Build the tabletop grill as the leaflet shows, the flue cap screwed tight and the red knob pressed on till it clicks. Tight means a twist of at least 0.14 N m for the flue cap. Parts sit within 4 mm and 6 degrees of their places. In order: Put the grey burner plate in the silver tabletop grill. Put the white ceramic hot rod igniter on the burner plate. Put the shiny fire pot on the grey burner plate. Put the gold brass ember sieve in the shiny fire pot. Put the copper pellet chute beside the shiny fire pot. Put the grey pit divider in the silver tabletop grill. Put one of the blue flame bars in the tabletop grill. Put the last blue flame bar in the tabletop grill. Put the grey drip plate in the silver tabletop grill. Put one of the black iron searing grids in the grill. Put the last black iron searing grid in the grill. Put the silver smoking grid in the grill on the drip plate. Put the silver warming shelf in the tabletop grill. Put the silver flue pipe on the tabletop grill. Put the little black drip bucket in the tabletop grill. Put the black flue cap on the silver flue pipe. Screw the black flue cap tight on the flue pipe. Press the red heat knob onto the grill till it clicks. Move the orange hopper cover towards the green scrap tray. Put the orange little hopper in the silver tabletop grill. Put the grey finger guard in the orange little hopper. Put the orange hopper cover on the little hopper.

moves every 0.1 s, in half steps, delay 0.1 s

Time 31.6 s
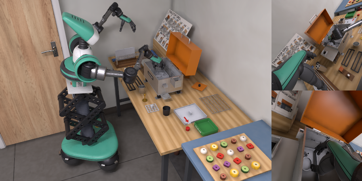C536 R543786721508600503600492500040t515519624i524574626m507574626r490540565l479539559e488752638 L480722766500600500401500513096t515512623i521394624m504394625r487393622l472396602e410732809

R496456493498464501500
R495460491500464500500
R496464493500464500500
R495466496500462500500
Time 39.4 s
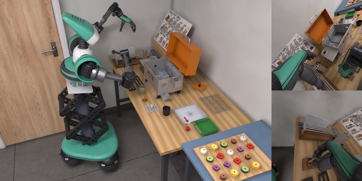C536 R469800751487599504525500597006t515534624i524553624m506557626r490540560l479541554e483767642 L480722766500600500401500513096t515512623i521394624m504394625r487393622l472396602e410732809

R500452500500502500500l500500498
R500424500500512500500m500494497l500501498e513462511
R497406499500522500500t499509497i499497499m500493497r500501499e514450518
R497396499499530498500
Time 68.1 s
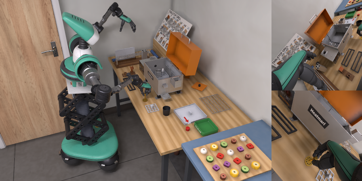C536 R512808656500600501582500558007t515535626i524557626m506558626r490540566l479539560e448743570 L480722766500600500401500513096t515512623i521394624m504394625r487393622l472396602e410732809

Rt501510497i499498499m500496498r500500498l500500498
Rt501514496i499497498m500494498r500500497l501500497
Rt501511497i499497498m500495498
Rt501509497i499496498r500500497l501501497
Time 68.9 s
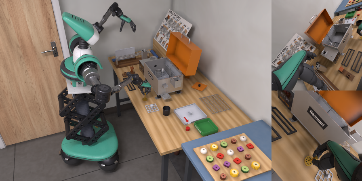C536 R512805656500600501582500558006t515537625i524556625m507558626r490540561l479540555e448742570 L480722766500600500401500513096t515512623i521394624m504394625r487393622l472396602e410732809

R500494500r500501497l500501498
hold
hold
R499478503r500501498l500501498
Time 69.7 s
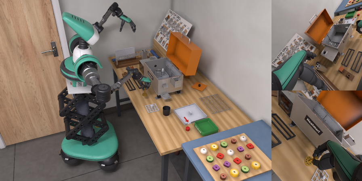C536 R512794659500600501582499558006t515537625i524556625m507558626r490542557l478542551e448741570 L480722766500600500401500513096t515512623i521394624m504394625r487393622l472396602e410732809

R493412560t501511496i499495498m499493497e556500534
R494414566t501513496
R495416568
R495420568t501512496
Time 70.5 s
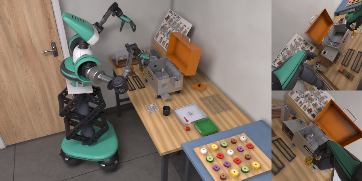C536 R512759688500600500582500558004t516538624i524556625m506558625r490542556l478542551e476740594 L480722766500600500401500513096t515512623i521394624m504394625r487393622l472396602e410732809

R545468573
R557482574
R567492576e532486578
R571498575
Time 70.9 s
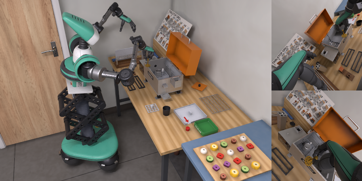C536 R521755702500600499582501558004t516538624i524556625m506558625r490542556l478542551e483738607 L480722766500600500401500513096t515512623i521394624m504394625r487393622l472396602e410732809

R572502573
R564516566
R554526555
R542540541t500511497m500492497
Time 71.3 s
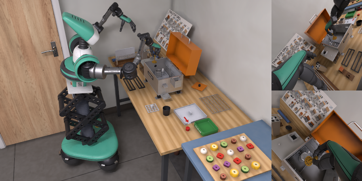C536 R535757716500600499582501558004t516538624i524556625m506558625r490542556l478542551e488736624 L480722766500600500401500513096t515512623i521394624m504394625r487393622l472396602e410732809

R531554529
R521568518
R515574510
R506566503e499524494
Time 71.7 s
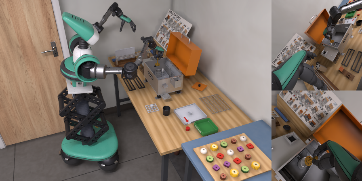C536 R541768723500600499581500558004t516538625i524556625m506558626r490542556l478542551e489740631 L480722766500600500401500513096t515512623i521394624m504394625r487393622l472396602e410732809

R502550499
R499526498
hold
hold
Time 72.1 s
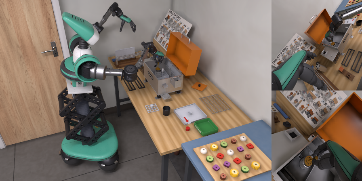C536 R541777723501600500582500558004t516538625i524556625m506558626r490542556l478542551e489744630 L480722766500600500401500513096t515512623i521394624m504394625r487393622l472396602e410732809

hold
R500498500
hold
Rt499511496m500492496
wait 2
R500506500499498498500
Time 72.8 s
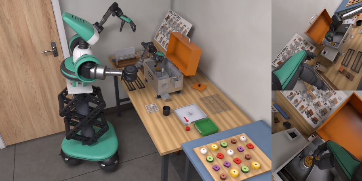C536 R541777723501600500582500558004t516537625i524556625m506558625r490542556l478542551e489744630 L480722766500600500401500513096t515512623i521394624m504394625r487393622l472396602e410732809

R501512497497498495500
R501516497
R501514497
R501516497
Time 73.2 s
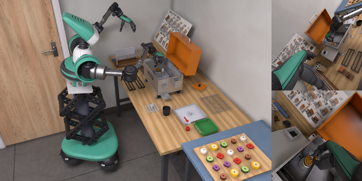C536 R542779723503600499581498559005t516537625i524556625m506558625r490542556l478542551e489745630 L480722766500600500401500513096t515512623i521394624m504394625r487393622l472396602e410732809

R499514498
R500510500
hold
hold
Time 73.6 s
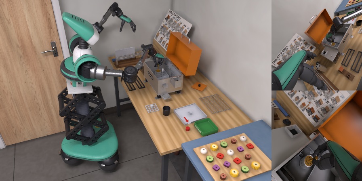C536 R542782722503600499581498559005t516537625i524556625m506558625r490542556l478542551e488747629 L480722766500600500401500513096t515512623i521394624m504394625r487393622l472396602e410732809

hold
hold
R500518500
R500536500
R500548500
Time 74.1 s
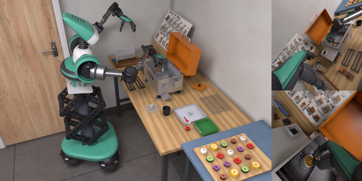C536 R542786722503600499581499559005t516537625i524556625m506558625r490542556l478542551e488748629 L480722766500600500401500513096t515512623i521394624m504394625r487393622l472396602e410732809

R500542500501500502500
R500532500
R500520500
R500510500
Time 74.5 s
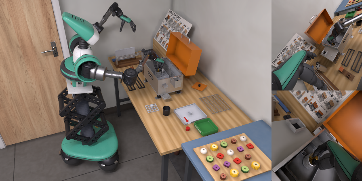C536 R542793722502600499581499559005t516537625i524556625m506558625r490542556l478542551e488751629 L480722766500600500401500513096t515512623i521394624m504394625r487393622l472396602e410732809

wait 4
R499500498
hold
hold
hold
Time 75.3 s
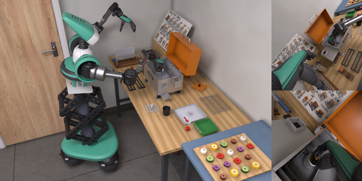C536 R542794722502600499581499559005t516537625i524556625m506558625r490542556l478542551e488752629 L480722766500600500401500513096t515512623i521394624m504394625r487393622l472396602e410732809

Rt499506498i499498499m500496498
Rt500499500i500499500m500499500
Ri500501500m500501500
Rt500499500i500502500m500502500
Rt500499500i500503500m500503500
R500500500t500498500i500503500m500503500
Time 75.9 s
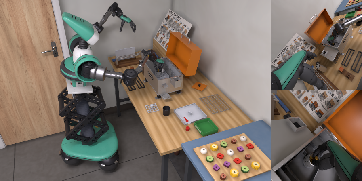C536 R542794722502600499581499559009t516535625i524557625m506560626r490542556l478542551e488752629 L480722766500600500401500513096t515512623i521394624m504394625r487393622l472396602e410732809

Rt500494499i500506500m500505500r500500503l501498502
Rm500503500r500499504l501497503
Rt500496500r501497504l500498505
Rr500499505l500499504
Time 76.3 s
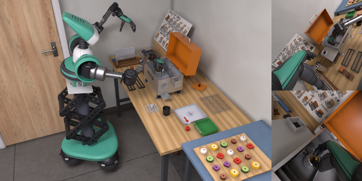C536 R542794722502600499581499559017t515531624i524563625m506564625r490542559l479539553e488752629 L480722766500600500401500513096t515512623i521394624m504394625r487393622l472396602e410732809

R498490501t500497501
R497474499r500500504l501500502
R498448501r500500502l501500502e504472500
R500422500t499500500r500500502e506460503
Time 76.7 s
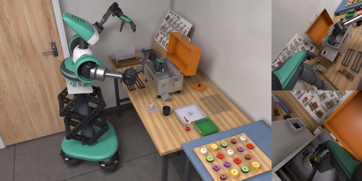C536 R542790722502600499581499559020t515529625i524564625m506564625r490540564l479539557e488749629 L480722766500600500401500513096t515512623i521394624m504394625r487393622l472396602e410732809

R500408500t500501500i499500501l500500502e504458507
R498404501r500500501e503458510
R497424499
R497462499
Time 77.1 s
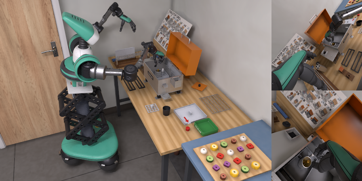C536 R542774722502600499581499559020t515529625i524564626m506564625r490540566l479539559e489743630 L480722766500600500401500513096t515512623i521394624m504394625r487393622l472396602e409732809

hold
hold
hold
hold
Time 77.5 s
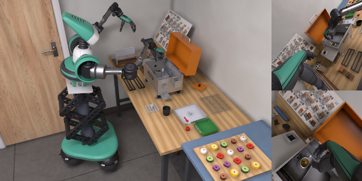C536 R542770722502600499581499559019t515530625i523564626m506564625r490540566l479539559e489741631 L480722766500600500401500513096t515512623i521394624m504394625r487393622l472396602e410732809

R481500510503504501500t500498500i500502500m500502500
R461500520505506502500t500492500i500508500m500508500
R437500535507510505500t500487500i500513500m500513500
R420500545510514506500
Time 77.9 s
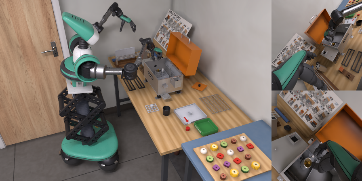C536 R534770726500600502583498555033t515523625i523571626m506571626r490540566l479539560e489741631 L480722766500600500401500513096t515512623i521394624m504394625r487393622l472396602e410732809

R410500547510516506500
R410500547512516505500
R410500547513514507500e501502527
R408500548511514508500
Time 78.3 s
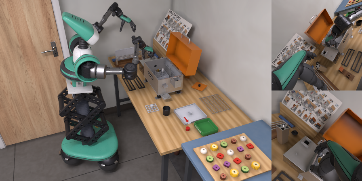C536 R515770736497599511589498545046t515517625i523577626m506577626r490540566l479539560e489743636 L480722766500600500401500513096t515512623i521394624m504394625r487393622l472396602e410732809

R410500547510514506500
R411500549510516506500
R418508546511516508500
R424518540511514508500
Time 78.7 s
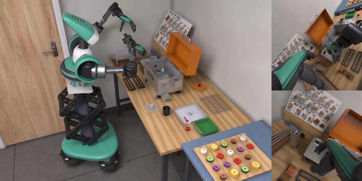C536 R499770745494598518593499536046t515516625i523577626m506577626r490540566l479539559e489744643 L480722766500600500401500513096t515512623i521394624m504394625r487393622l472396602e410732809

R438534533509512504500
R450546526506508503500e493520526
R466564518504504503500e494526514
R479574511e494532505
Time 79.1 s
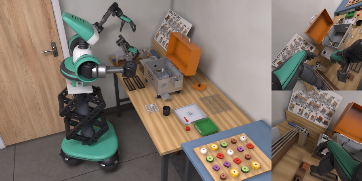C536 R487777752493597524596500529046t515516625i523577626m506577626r490540566l479539560e487748650 L480722766500600500401500513096t515512623i521394624m504394625r487393622l472396602e410732809

R488570507e494532501
R496556502
R500532500
hold
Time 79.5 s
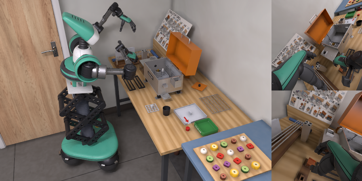C536 R484791753492597525596500529046t515516625i523577626m506577626r490540566l479539560e486754651 L480722766500600500401500513096t515512623i521394624m504394625r487393622l472396602e410732809

hold
hold
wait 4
R498520501501502497500
R499540503501504497500
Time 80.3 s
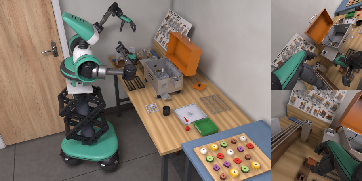C536 R484791753493597525596500529046t515516625i523577626m506577626r490540566l479539560e486755650 L480722766500600500401500513096t515512623i521394624m504394625r487393622l472396602e410732809

R499546503
R498538501
R500532500
R500528500
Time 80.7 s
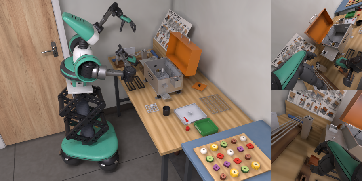C536 R484801754494597525596499527046t515516625i523577626m506577626r490540566l479539560e484760650 L480722766500600500401500513096t515512623i521394624m504394625r487393622l472396602e410732809

R500518500e499502498
hold
hold
hold
